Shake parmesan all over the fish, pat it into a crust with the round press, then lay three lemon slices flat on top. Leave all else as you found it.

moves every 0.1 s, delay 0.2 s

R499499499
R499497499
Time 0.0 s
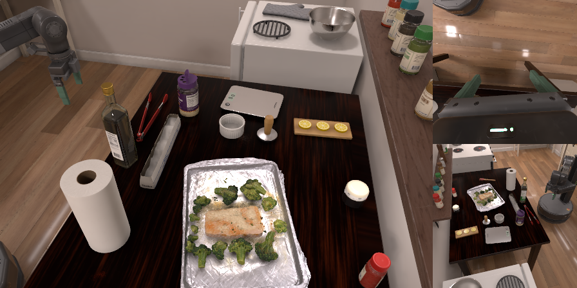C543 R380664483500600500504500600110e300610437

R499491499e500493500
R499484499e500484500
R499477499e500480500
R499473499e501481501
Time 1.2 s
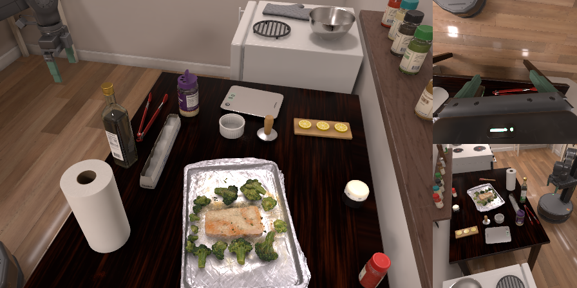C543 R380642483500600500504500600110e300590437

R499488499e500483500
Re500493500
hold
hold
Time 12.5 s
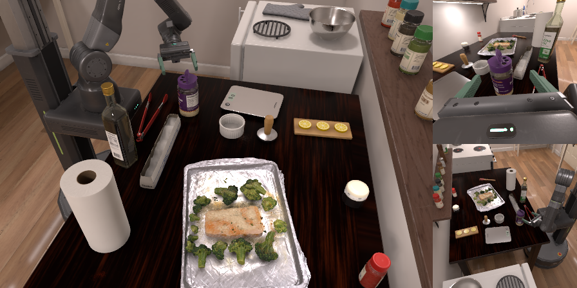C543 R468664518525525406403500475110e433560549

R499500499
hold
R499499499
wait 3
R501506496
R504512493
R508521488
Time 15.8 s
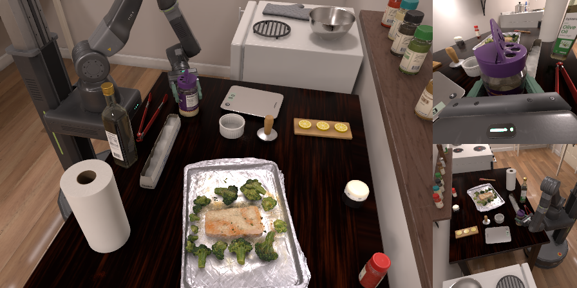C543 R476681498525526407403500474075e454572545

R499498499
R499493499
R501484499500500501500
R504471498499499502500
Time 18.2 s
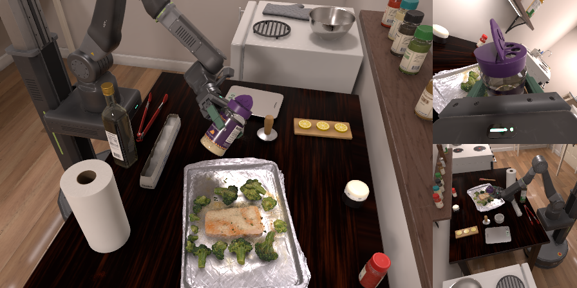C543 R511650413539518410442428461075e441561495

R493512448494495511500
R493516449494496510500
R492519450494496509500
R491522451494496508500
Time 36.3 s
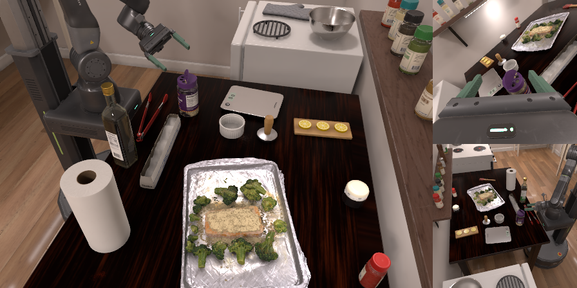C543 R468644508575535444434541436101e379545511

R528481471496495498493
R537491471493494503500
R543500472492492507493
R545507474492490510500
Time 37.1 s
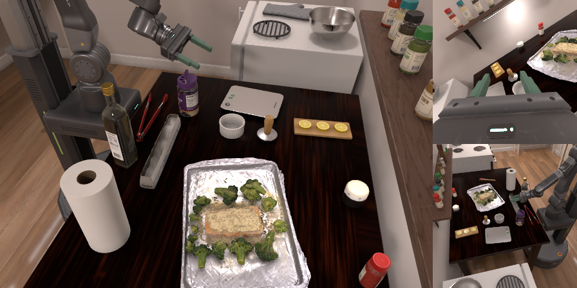C543 R495634484586533462452533419067e381545517

R536517483495487512500
R535518484495487512500
R534519484496487512497
R534521485496487513497
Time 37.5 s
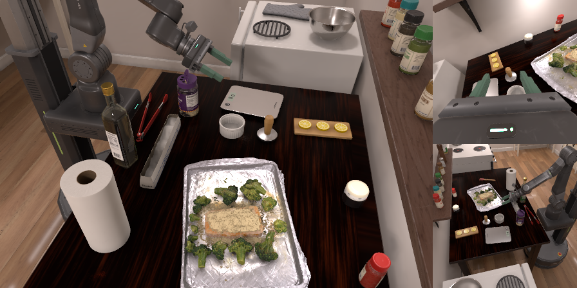C543 R511641476585547476464518408067e400545514

R532523486496487513497
R528528488496488513500
R523533492497489513500
R518537497498489513500
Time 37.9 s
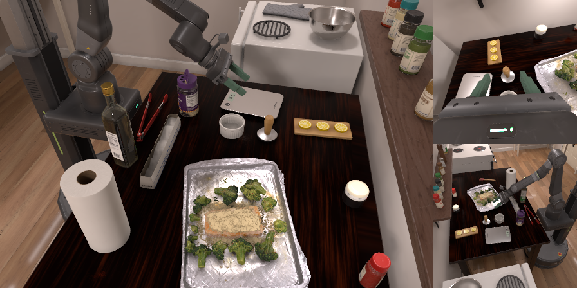C543 R526650469577563489481506402064e420550507

R513536500498490512500
R508528501499493509500
R505517502499495506500
R502507501
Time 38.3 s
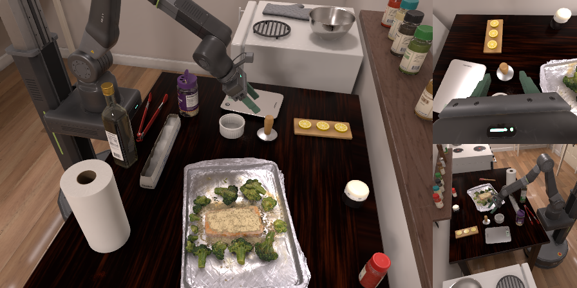C543 R535666467564577499497501400064e437558501

R501502501
R500500501
hold
hold
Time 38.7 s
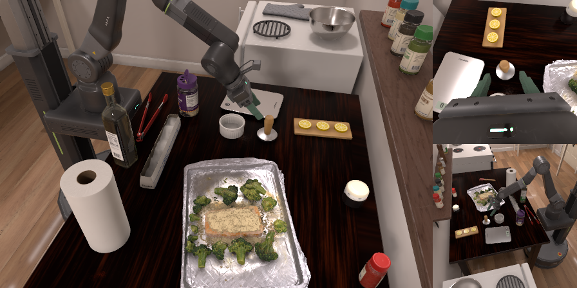C543 R537671467560580501502500400064e442560500

R499499500
hold
R502503500
R506507501500500500495
R512515501
R516522501500500500488
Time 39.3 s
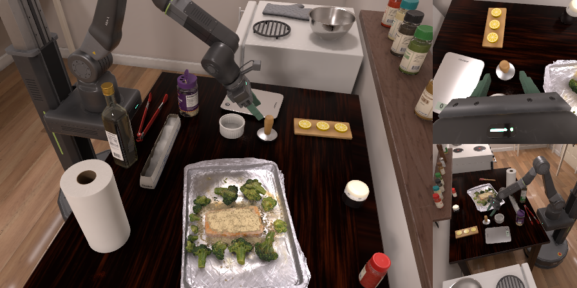C543 R537672467560580501502500400064e442561500

R519525501
R518524501500500500493
R515520501
R512516500
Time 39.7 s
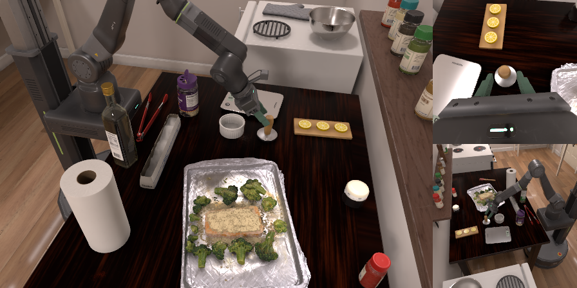C543 R544681467560580501502500400052e451567499

R508510500
R504506500
hold
R499500500500500500497
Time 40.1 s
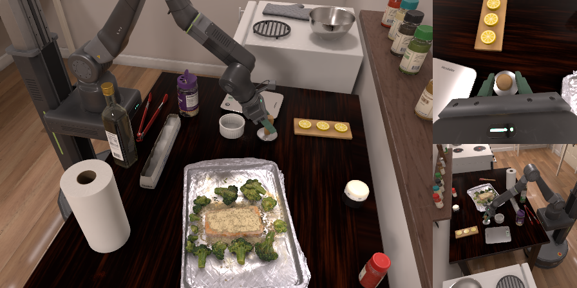C543 R550689467560580501502500400045e458573497

hold
hold
R500499501500500500460
R500499501500500500460
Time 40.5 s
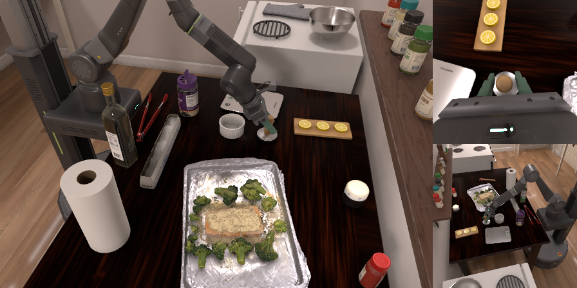C543 R550689467560580501502500400042e459573497

R499499500500500500490
R499499500500500500490
R499499500500500500490
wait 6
R499499501
hold
hold
R499494501
R499487500
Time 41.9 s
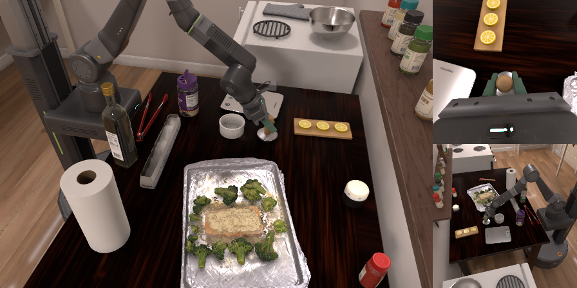C543 R550689467560580501502500400031e459573497

R498474497
R496464491500502499500
R489467477500504500500
R484475462500505500500
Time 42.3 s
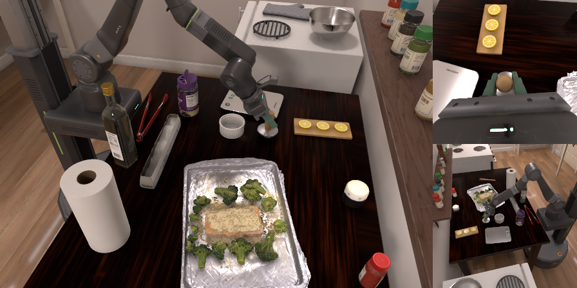C543 R550682466560580501502500400031e456571498

R481482453500506500500
R479486451500507500500
R478487451500507500500
R477488452499507500500
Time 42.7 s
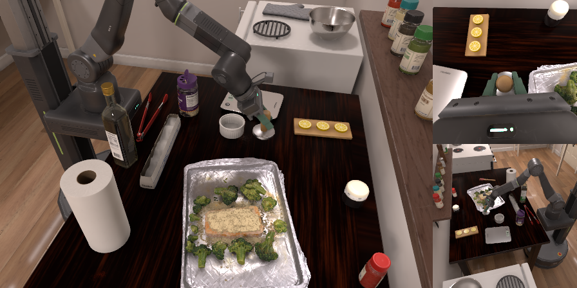C543 R543672449559580496493500400031e448566494

R475492452499507500500
R475494452500507500500
R474496453500507500500
R473497453500507500500
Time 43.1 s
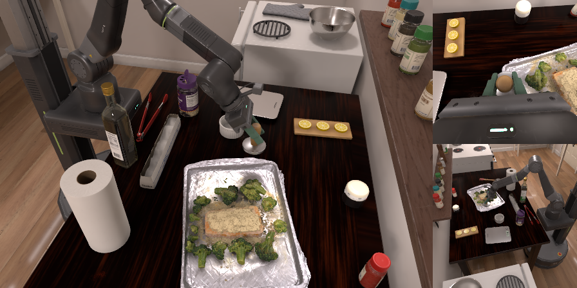C543 R533668428559580490483500402031e443565486

R472497453500507500500
R472497453499507500500
R473498454499507500500
R474498454500507500500
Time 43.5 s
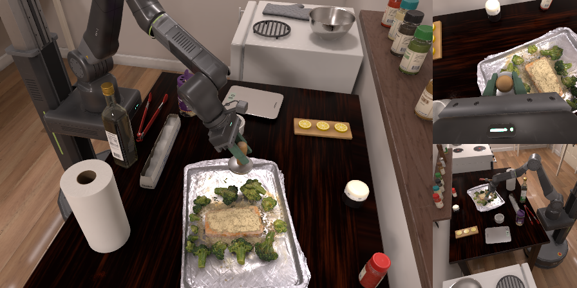C543 R521667406557580484472501404031e439566477

R476500456500506500500
R481502460499505500500
R493506475
R503507489
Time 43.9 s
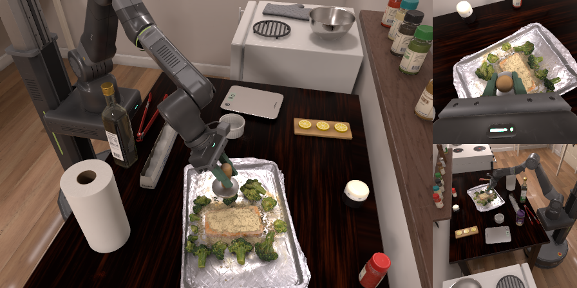C543 R510667386556580478463500407031e436569467

R505504498500501500500
R502500500
hold
R499499501
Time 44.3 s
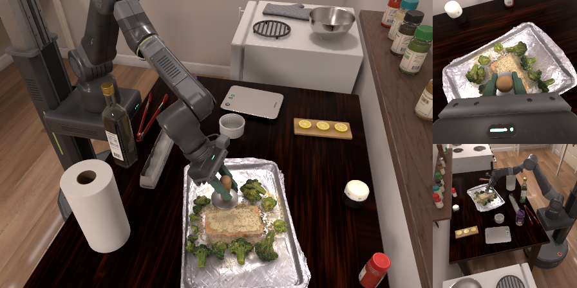C543 R510670381555580477461500408031e437573462

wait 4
R499498502
hold
hold
hold
R502503500
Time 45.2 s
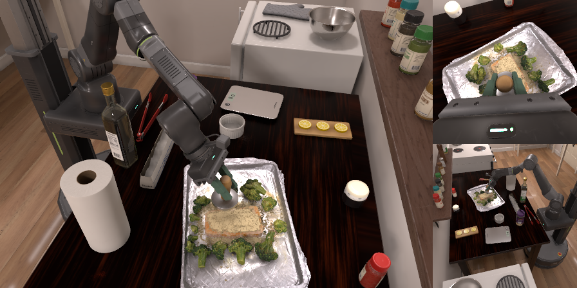C543 R510671381555580477461500408031e437573462

R506508498
R510517495
R512522493
R508523496
R503518499
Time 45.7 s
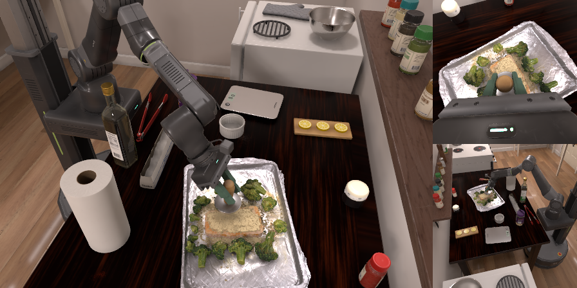C543 R513675380555580477461500408031e440577460

R500511501
hold
R501491501
R507482502
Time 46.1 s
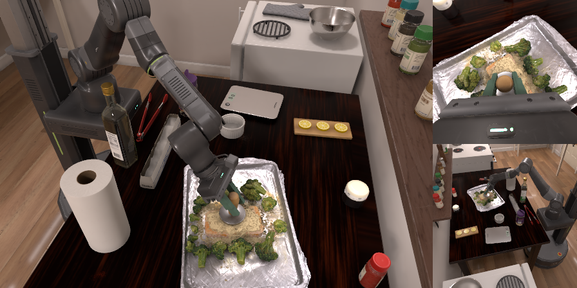C543 R516683378555580477461500408031e443582457

R522483503
R533494504
R526508503
R512514502
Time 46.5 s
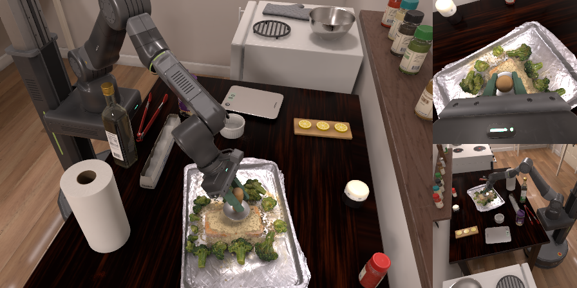C543 R520678378555580477461500408031e445582458

R502511501
R499504501
R499491500
R499482497
